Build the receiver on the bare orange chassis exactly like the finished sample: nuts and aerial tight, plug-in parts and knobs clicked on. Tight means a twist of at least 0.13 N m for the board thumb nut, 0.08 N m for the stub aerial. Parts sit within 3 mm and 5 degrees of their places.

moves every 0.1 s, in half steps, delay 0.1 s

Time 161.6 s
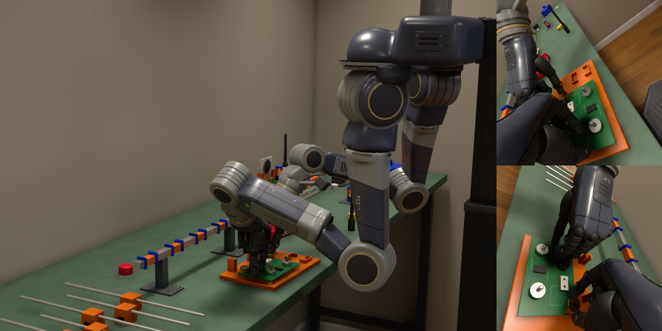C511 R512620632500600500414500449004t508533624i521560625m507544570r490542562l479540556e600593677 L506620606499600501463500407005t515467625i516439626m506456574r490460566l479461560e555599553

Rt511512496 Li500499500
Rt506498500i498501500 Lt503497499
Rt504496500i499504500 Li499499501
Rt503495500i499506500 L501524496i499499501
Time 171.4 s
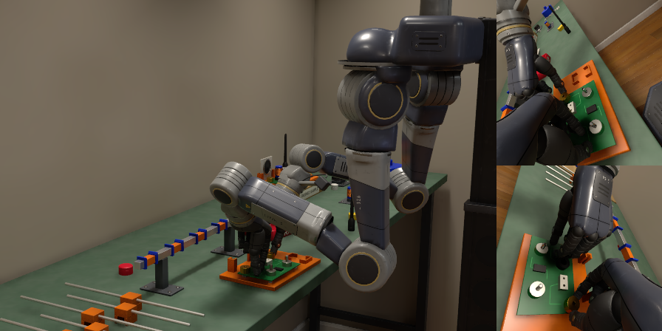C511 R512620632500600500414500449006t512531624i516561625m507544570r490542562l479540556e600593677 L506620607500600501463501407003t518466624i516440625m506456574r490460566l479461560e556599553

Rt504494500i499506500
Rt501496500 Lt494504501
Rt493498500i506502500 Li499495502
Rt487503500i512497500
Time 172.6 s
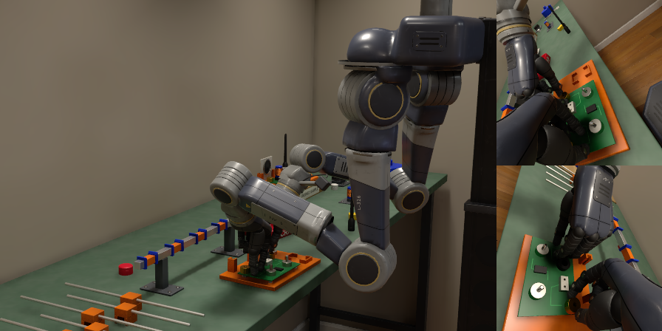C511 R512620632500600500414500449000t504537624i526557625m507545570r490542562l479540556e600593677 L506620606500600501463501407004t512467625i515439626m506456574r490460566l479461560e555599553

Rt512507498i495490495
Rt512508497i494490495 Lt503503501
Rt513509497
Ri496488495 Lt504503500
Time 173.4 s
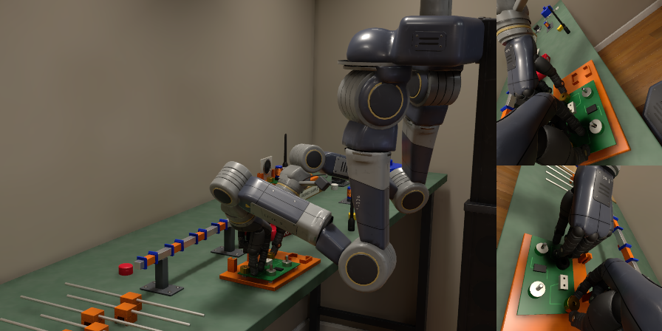C511 R512620632500600500414500449007t513531624i516561625m507545570r490542562l479540556e600593677 L506620607500600501463501407005t513468624i516440625m506456574r490460566l479461560e555599553

Rt503494500i499506500
Rt497497500i503503500 Lt505500501
Rt489501500i509500500
Rt485505500i513495500
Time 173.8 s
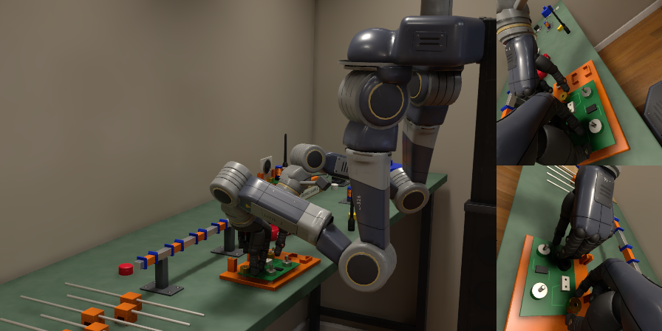C511 R513620631500600500414500449014t512526624i519566625m507545570r490542562l479540556e600593677 L506620606500600501463501407004t516467624i515439625m506456574r490460566l479461560e555599553

Rt487507500i512493500
Rt496509500i505491499
Rt505512499i497488497 Lt502501501
Rt511514499i494486496 Lt501501501
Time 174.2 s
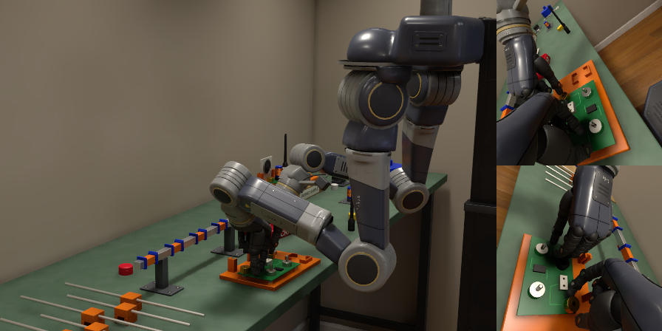C511 R512620632500600500414500449001t502535624i529558625m507545570r490542562l479540556e600593677 L506620606500600501463501407004t517467624i515439625m506456574r490460566l479461560e555599553

Rt512508499i494488496
Ri495490497 Lt500501500
Rt511506499i494490496
Rt511506498 Lt499501500i499496501
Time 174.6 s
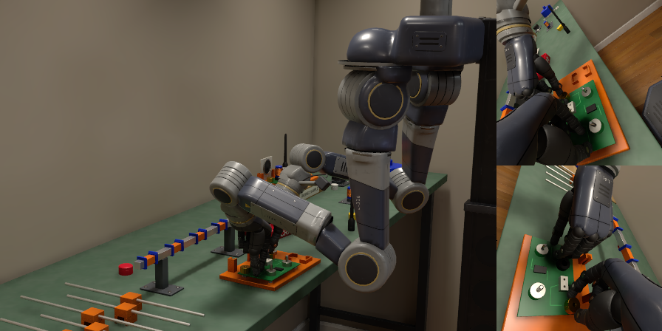C511 R512620632500600500414500449000t505537624i526558626m507545570r490542562l479540556e600593677 L506620606500600501463501407004t517467624i515439625m506456574r490460566l479461560e555599553

Rt512507498i494489495
Rt513509497i495489495
Rt513510497i495489495 Lt498501500
Rt512511496i496488495 Li499496501
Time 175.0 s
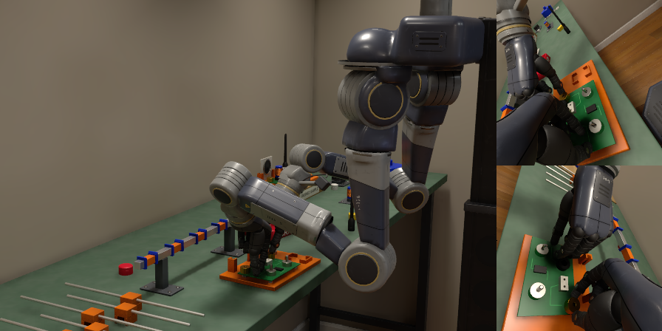C511 R512620632500600500414500449005t509533624i520560625m507545570r490542562l479540556e600593677 L506620606500600501463501407004t517467624i515439625m506456574r490460566l479461560e555599553

Rt511513496
Rt506498500i498502500 Lt497500500
Rt504496500i499505500
Rt503494500i499506500 Lt496499500
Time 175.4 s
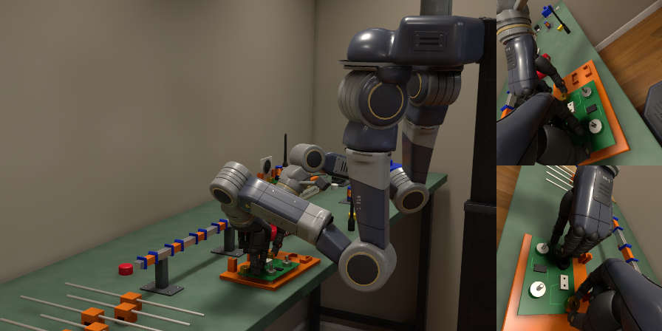C511 R512620632500600500414500449010t514529625i515563625m507545570r490542562l479540556e600593677 L506620606500600501463501407004t517467624i515440625m506456574r490460566l479461560e555599553

Rt499496500i501504500
Rt492499500i507501500
Rt487504500i513496500 Lt496500500
Rt486507500i514493500
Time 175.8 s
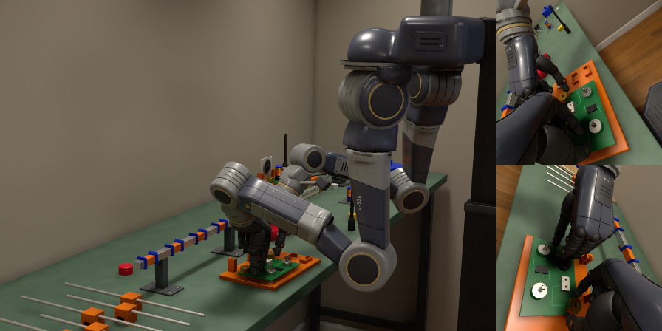C511 R513620631500600500414500449014t508526625i522565625m507545570r490542562l479540556e600593677 L506620606500600501463501407003t515466624i515439625m506456574r490460566l479461560e556599553

Rt492508500i508492500
Rt501510499i500490498 Lt498500501i499496501
Rt509513498i494487496
Rt511513498i493485495 Lt499501501
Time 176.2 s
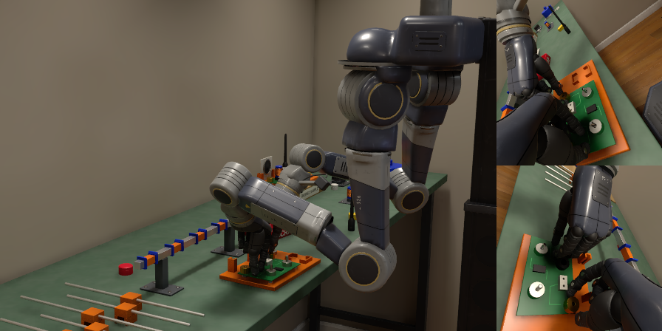C511 R512620632500600500414500449000t504537624i528557625m507545570r490542562l479540556e600593677 L506620606500600501463501407002t513465624i515439625m506456574r490460566l479461560e556599553

Rt510506500i494489497 Lt500502501i499497501
Rt511505499i495490496
Rt512506499i494490496 Lt500503501
Rt512507498i494490495 Lt501503501
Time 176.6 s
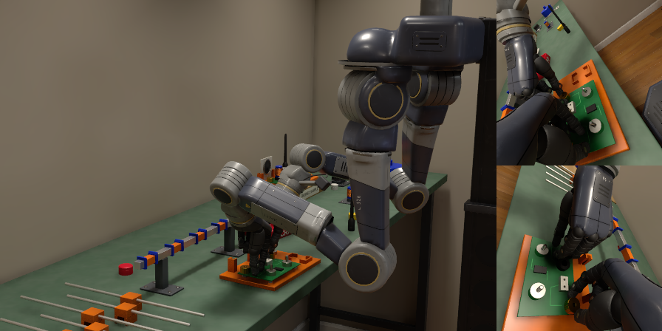C511 R512620632500600500414500449000t505536624i525558626m507545570r490542562l479540556e600593677 L506620606500600501463501407002t513465624i515439626m506456574r490460566l479461560e555599553

Rt512508497i494489495 Lt501504500
Rt512510497i495489495
Rt512511496i496488495 Li499497501
Rt511512496 Lt502503501
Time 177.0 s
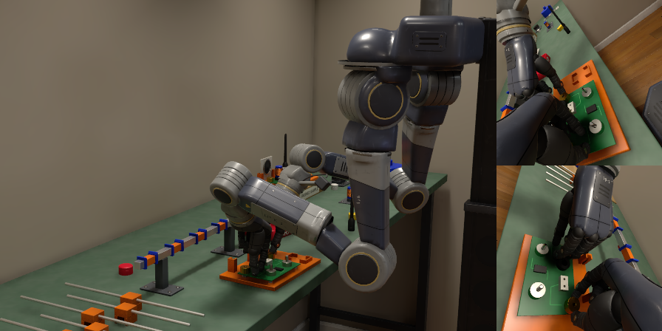C511 R512620632500600500414500449005t510532625i518560625m507545570r490542562l479540556e600593677 L506620607500600501463501407003t514467624i516440625m506456574r490460566l479461560e555599553

Rt510513496 Lt502503501
Rt504496500i499503500
Rt503494500i499506500
Rt502494500 Lt503503501
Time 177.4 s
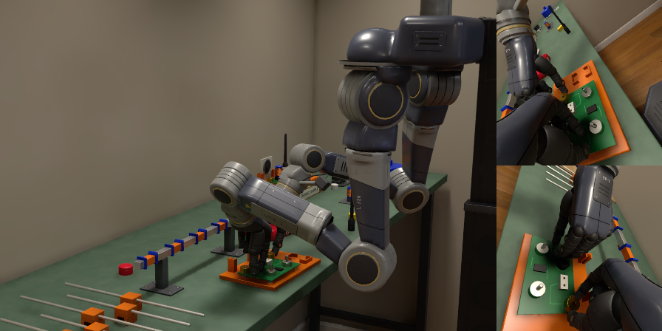C511 R512620632500600500414500449010t515528625i515563625m507545570r490542562l479540556e600593677 L506620607500600501463501407003t514467624i516440625m506456574r490460566l479461560e555599553

Rt495497500i505503500
Rt488502500i511499500
Rt485506500i514494500 Li499495502
Rt489508500i510493500 Lt504503502
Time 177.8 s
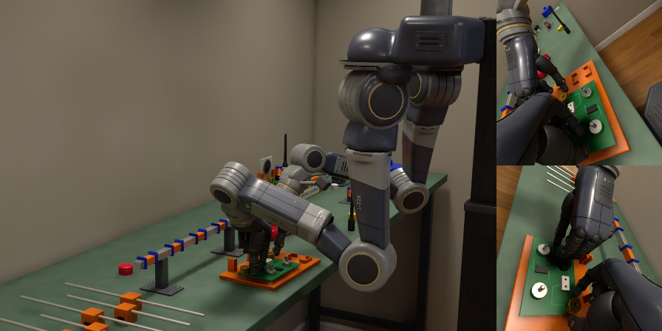C511 R513620631500600500414500449012t505527625i525564625m507545570r490542562l479540556e600593677 L506620607500600501463501407003t514467624i516441625m506456574r490460566l479461560e555599553

Rt498509500i503491499
Rt506512499i496488497 Li499494501
Rt511514498i494486495
Rt511507499i494489496
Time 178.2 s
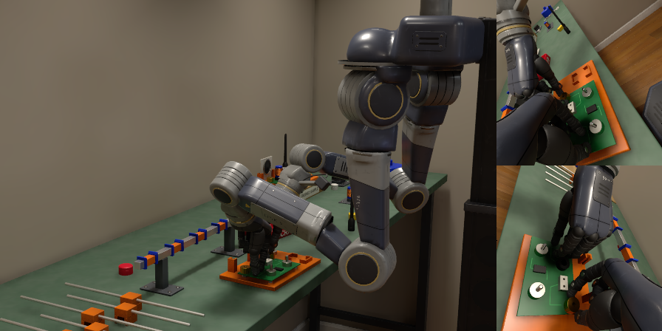C511 R512620632500600500414500449000t503537624i528557625m507545570r490542562l479540556e600593677 L506620606500600501463501407003t516466625i516439626m506456574r490460566l479461560e555599553

Rt511506499
Ri494490496 Lt502505501
Rt511507498
Rt512508497i494489495
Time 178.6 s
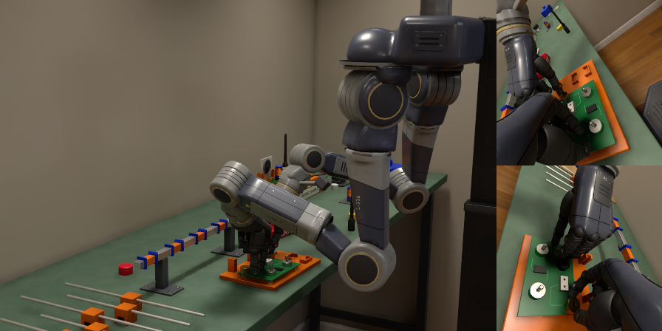C511 R512620632500600500414500449001t505535624i524558625m507545570r490542562l479540556e600593677 L506620606500600501463500407003t516466625i516439626m506456574r490460566l479461560e555599553

Rt513509496i495489495
Ri495488495
Rt512512496 Lt502505501
hold
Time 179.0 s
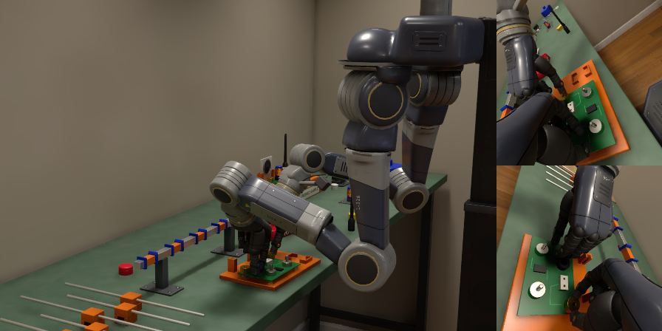C511 R512620632500600500414500449006t511531624i517560625m507545570r490542562l479540556e600593677 L506620606500600501463500407003t516466625i516440626m506456574r490460566l479461560e555599553

Rt505498500i498502500
Rt503495500i498505500
Rt503494500i499506500 Lt501505501
Rt498496500i502504500
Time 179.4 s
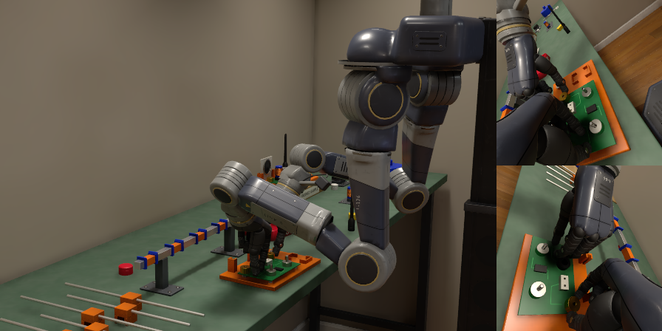C511 R513620632500600500414500449013t515527624i515564625m507545570r490542562l479540556e600593677 L506620606499600501463501407004t516467624i516440625m506456574r490460566l479461560e555599553

Rt491500500i509500500
Rt486505500i513496500
Rt486507500i513493500 Lt501505501
Rt494509500i506492499
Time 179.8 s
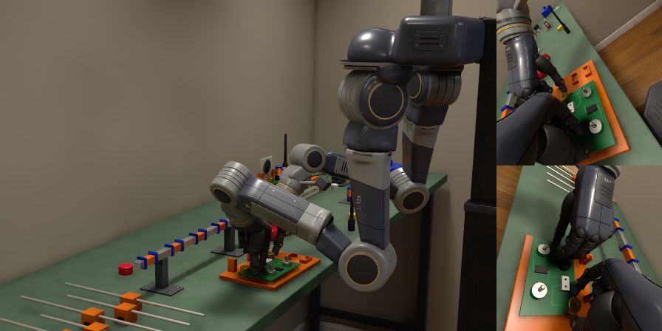C511 R513620632500600500414500449010t503529625i528563625m507545570r490542562l479540556e600593677 L506620606500600501463501407004t515467624i516440625m506456574r490460566l479461560e555599553

Rt503511500i498489498
Rt510514498i494486496
Rt512509499i493488496 Lt500504501
Li498494501
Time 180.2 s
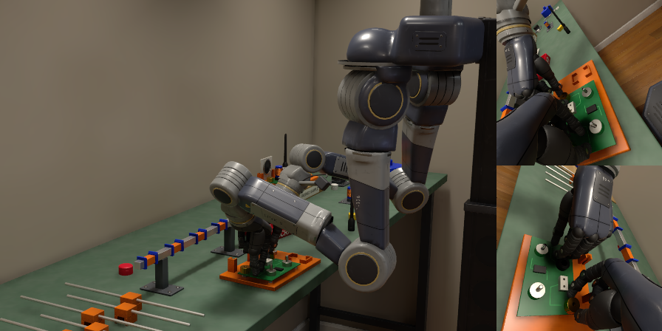C511 R512620632500600500414500449000t504538624i528557625m507545570r490542562l479540556e600593677 L506620606500600501463501407004t516467624i516440625m506456574r490460566l479461560e555599553

Rt511506499
Ri495490496
Rt512507497i494489495
Rt513508497i494489495
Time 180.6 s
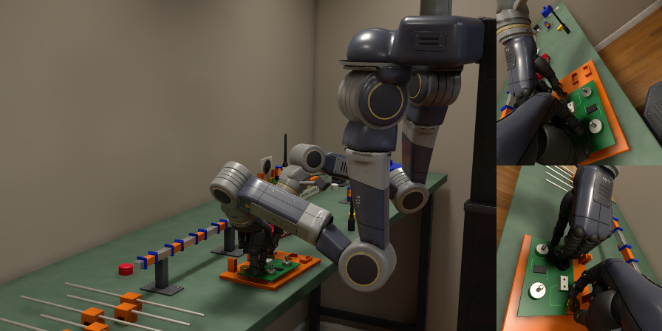C511 R512620632500600500414500449001t505536624i524559625m507545570r490542562l479540556e600593677 L506620606500600501463501407004t515467624i516440625m506456574r490460566l479461560e555599553

Rt513509496i495489495
Rt513510496i497488495
hold
Rt507497500i498501500
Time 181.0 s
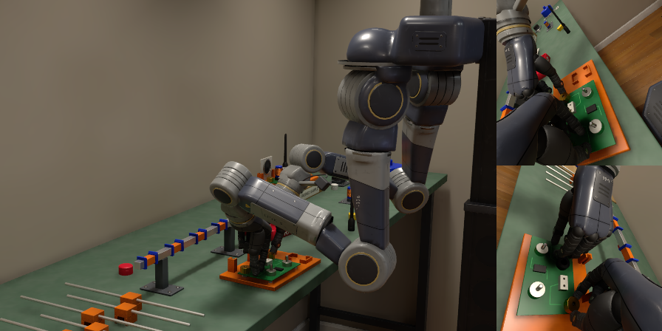C511 R512620632500600500414500449006t512531624i517560625m507545570r490542562l479540556e600593677 L506620606500600501463501407004t515467624i516440625m506456574r490460566l479461560e555599553

Rt504496500i498504500
Rt503494500i498506500
Rt500496500i500504500
Rt493499500i506502500 Lt499504502i498495502
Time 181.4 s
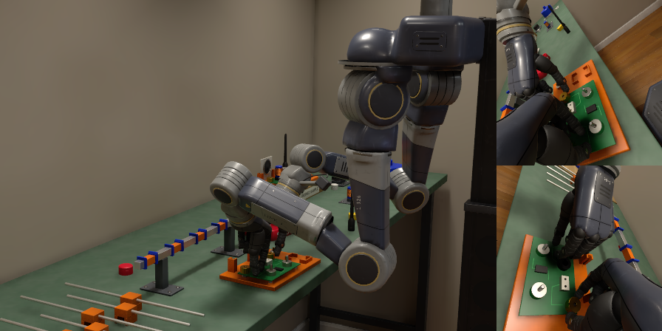C511 R513620631500600500414500449014t516526624i515565625m507545570r490542562l479540556e600593677 L506620606500600501463501407004t515467624i516440625m506456574r490460566l479461560e555599553

Rt487503500i512497500
Rt485507500i514494500
Rt490508501i509493500
Rt499510500i501491499 Lt499504501
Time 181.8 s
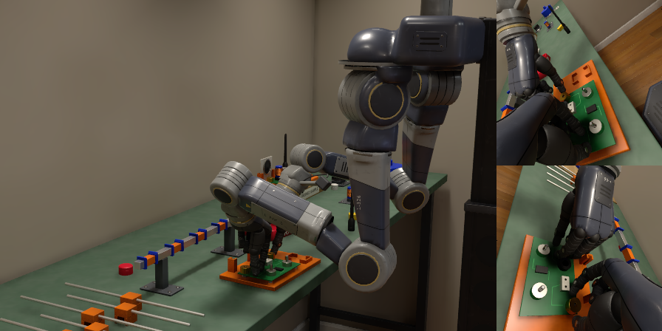C511 R512620632500600500414500449008t500530625i529561625m507545570r490542562l479540556e600593677 L506620606500600501463501407003t515466625i515440626m506456574r490460566l479461560e555599553

Rt508513499i495487497
Rt512514498i493485496
Rt511506499i494489496
Lt499505501i499494501
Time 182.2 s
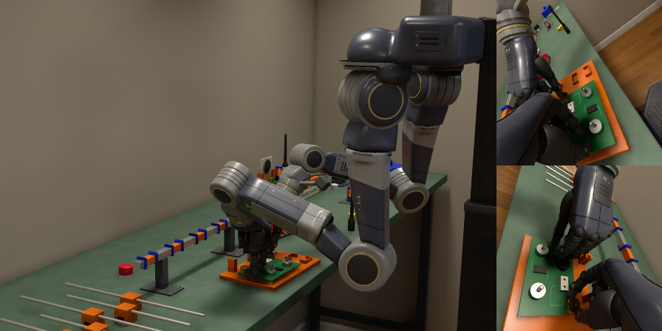C511 R512620632500600500414500449000t503538624i526557626m507545570r490542562l479540556e600593677 L506620606500600501463501407003t515466625i515440626m506456574r490460566l479461560e555599553

Rt512506498i495490495 Lt499505500
Rt512507498i495490495
Rt513508497i495490495
Rt513509497i495489495
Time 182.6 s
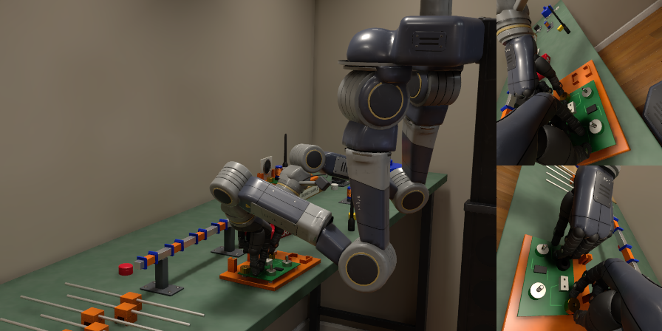C511 R512620632500600500414500449002t506535624i522559625m507545570r490542562l479540556e600593677 L506620607500600501463501407004t515467624i516440625m506456574r490460566l479461560e555599553

Rt513510496i495488495
hold
Rt510512496i499487496
Rt505497501i499503501 Li498493501
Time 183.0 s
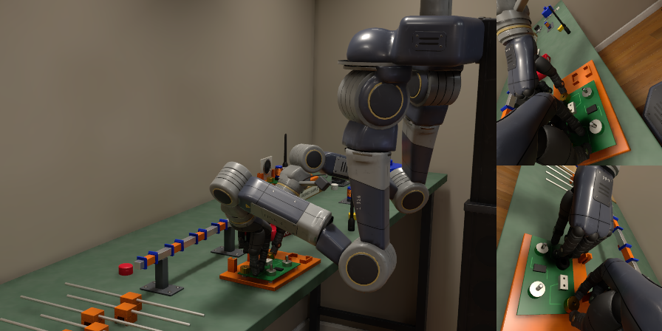C511 R512620632500600500414500449006t512532624i516560625m507544570r490542562l479540556e600593677 L506620607500600501463501407004t515467624i516441625m506456574r490460566l479461560e556599553

Rt504494501i499506501
Rt503493501i499506500 Lt498503501
Rt498496500i504503500 Li498493501
Rt490501500i510499500
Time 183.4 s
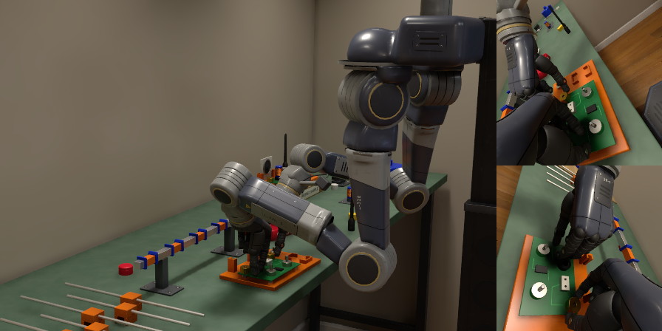C511 R513620631500600500414500449015t515525625i516566625m507545570r490542562l479540556e600593677 L506620606500600501463501407004t515466624i515439625m506456574r490460566l479461560e555599553

Rt485505500i514495500
Rt487507499i512493499
Rt495509500i504492499
Rt505512499i497488497 Li498495502
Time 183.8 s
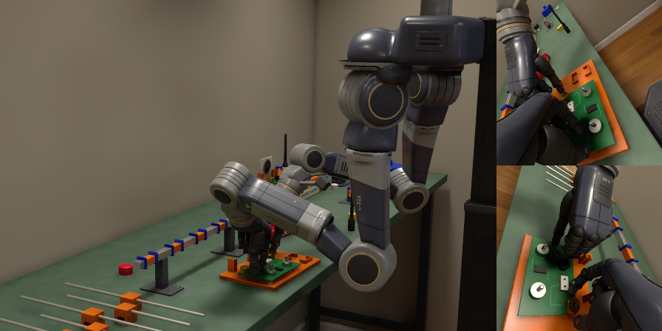C511 R512620632500600500414500449006t500532625i530560625m507545570r490542562l479540556e600593677 L506620606500600501463501407004t515466624i515439625m506456574r490460566l479461560e555599553

Rt511514498i493486496
Rt512508499i494488496
Lt498504502i499495502
Rt511506499i495490496
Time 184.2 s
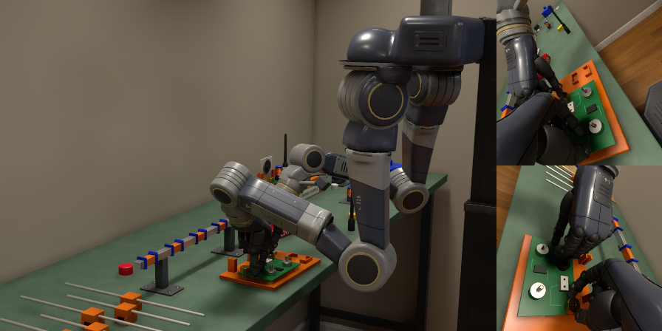C511 R512620632500600500414500449000t504537624i527557625m507545570r490542562l479540556e600593677 L506620606500600501463501407004t515466624i515440625m506456574r490460566l479461560e555599553

Rt511507498i494490495
Rt512507497i494490495
Rt513509497i495489495 Lt498505501
Ri495489495
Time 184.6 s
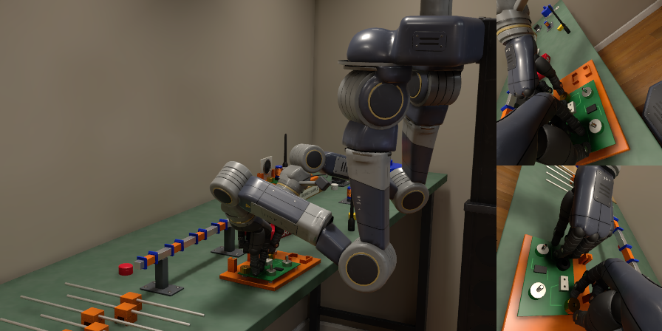C511 R512620632500600500414500449003t507534624i522559625m507545570r490542562l479540556e600593677 L506620606500600501463501407003t515466625i515440626m506456574r490460566l479461560e555599553

Rt512511496
Rt512512496i498488496
Rt506498500i498502500 Lt498506500i499494501
Rt505495500i499504500
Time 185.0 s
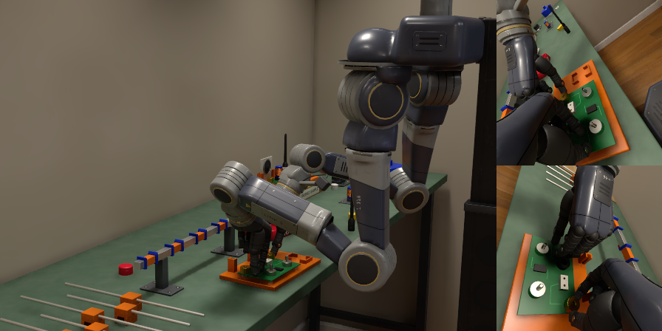C511 R512620632500600500414500449007t513531624i516561625m507545570r490542562l479540556e600593677 L506620606500600501463501407003t515466625i515440626m506456574r490460566l479461560e555599553

Rt504494500i499506500
Rt499496500i501504500
Rt492499500i507501500
Rt486504500i512496500
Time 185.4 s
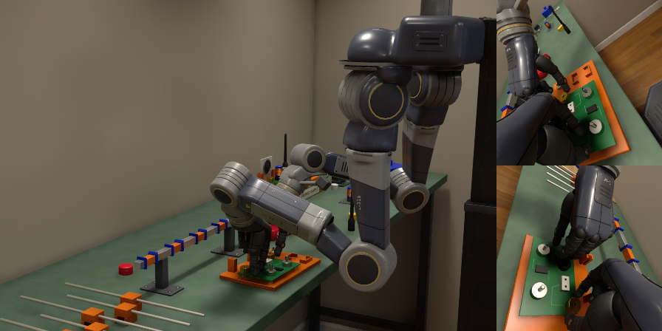C511 R513620631500600500414500449015t513525625i517566625m507545570r490542562l479540556e600593677 L506620607500600501463501407004t515467624i516440625m506456574r490460566l479461560e556599553

Rt485507500i513493500
Rt492508500i508492500
Rt501511500i500490499 Lt497504501i498493501
Rt510513499i495488497
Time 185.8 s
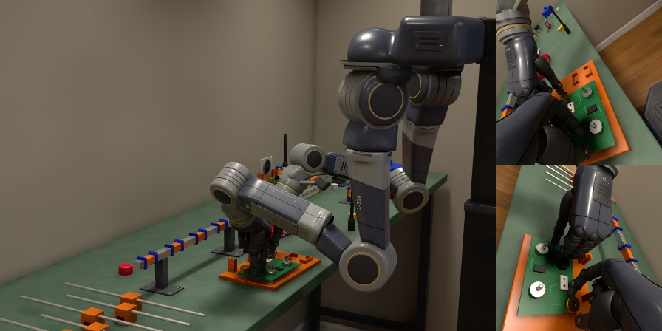C511 R512620632500600500414500449003t501534625i529559625m507545570r490542562l479540556e600593677 L506620607500600501463501407004t515467624i516440625m506456574r490460566l479461560e556599553

Rt511513498i493486495 Lt497503501
Rt511506499i495489496
Ri495490496 Li499494502
Rt511506499i494490496
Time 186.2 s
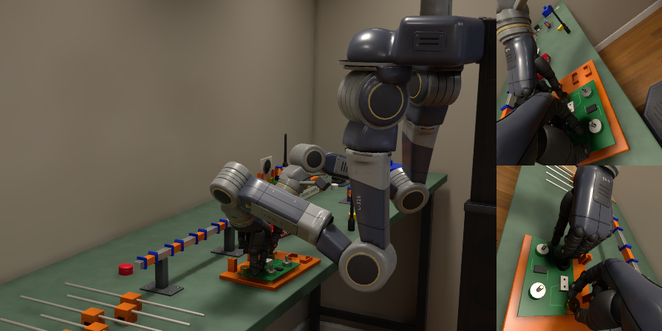C511 R512620632500600500414500449000t504537624i527557625m507545570r490542562l479540556e600593677 L506620606500600501463501407004t515466624i515439625m506456574r490460566l479461560e556599553

Rt512507498i494490495
Rt513508497i494489495
Rt513509496i495489495
Ri495488495
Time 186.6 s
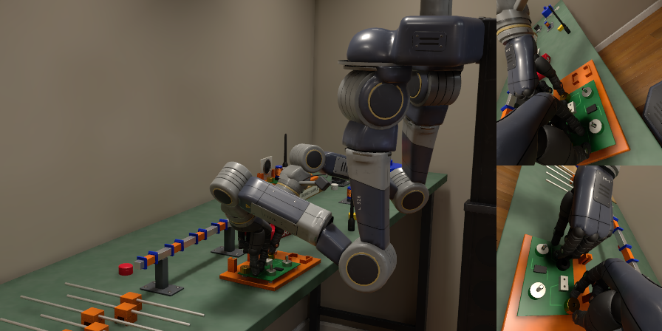C511 R512620632500600500414500449004t508533624i520560625m507545570r490542562l479540556e600593677 L506620606500600501463501407004t515467624i516440625m506456574r490460566l479461560e556599553

Rt511512496
Rt510513496
Rt505497500i499503500
Rt504494500i499506500
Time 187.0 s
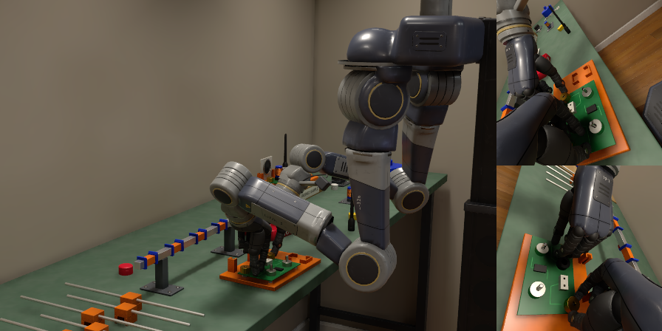C511 R512620632500600500414500449007t513530624i516561625m507545570r490542562l479540556e600593677 L506620606500600501463501407004t515467624i516440625m506456574r490460566l479461560e556599553

Rt502495500
Rt495497500i505503500
Rt488502500i511499500
Rt485506500i514495500
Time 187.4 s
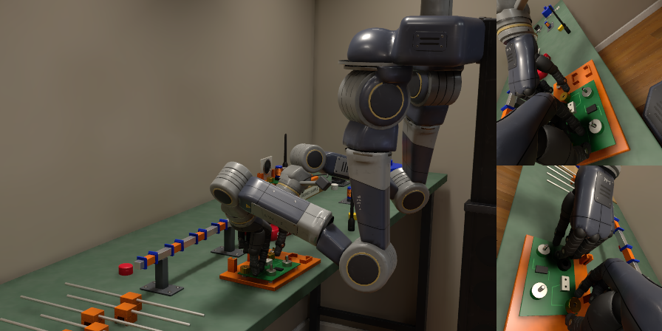C511 R513620631500600500414500449014t511526625i520565625m507545570r490542562l479540556e600593677 L506620606500600501463501407004t515467624i516440625m506456574r490460566l479461560e556599553

Rt489508500i511493500
Rt497509500i503491499 Lt497503502
Rt506512499i496487497
Rt511514498i493486495
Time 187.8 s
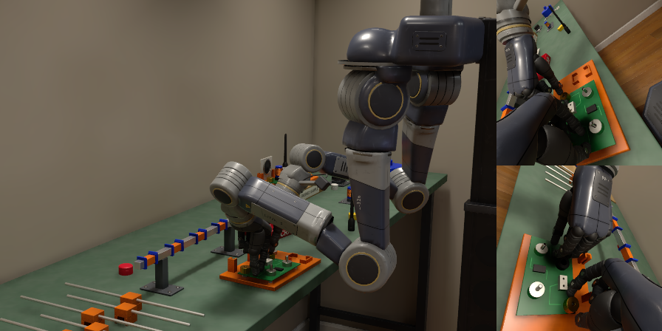C511 R512620632500600500414500449000t502536625i529558625m507545570r490542562l479540556e600593677 L506620606500600501463501407003t515465625i515439626m506456574r490460566l479461560e555599553

Rt512507499i494489496
hold
Rt512505499i495490496 Lt497506500
Ri494490496 Li499495501
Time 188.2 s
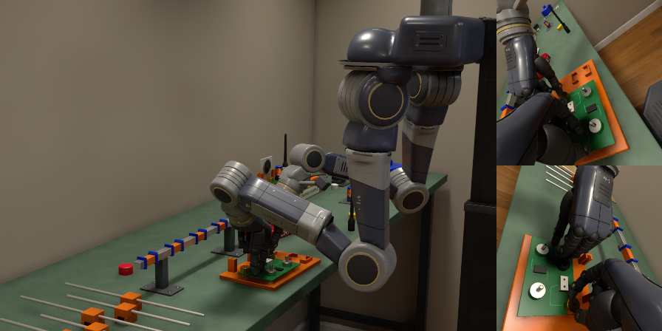C511 R512620632500600500414500449000t505536624i526557625m507545570r490542562l479540556e600593677 L506620606500600500463500407002t515465625i515439626m506456574r490460566l479461560e555599553

Rt512508497i494490495 Lt497507500
Rt512509497i494489495
Rt512510496i495488495
Rt512512496
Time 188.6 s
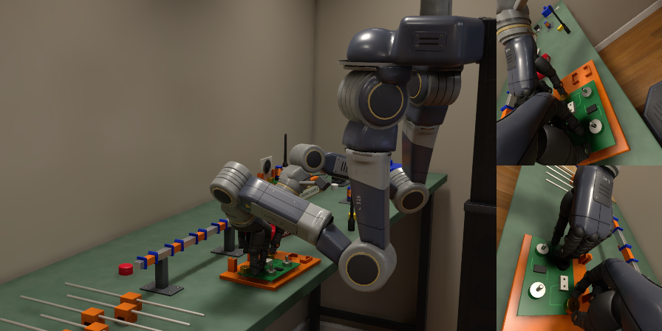C511 R512620632500600500414500449005t509532624i519560625m507545570r490542562l479540556e600593677 L506620606500600501463501407004t515467624i516440625m506456574r490460566l479461560e556599553

hold
Rt505498500i499502500
Rt504495500i499505500
Rt503494500i499506500
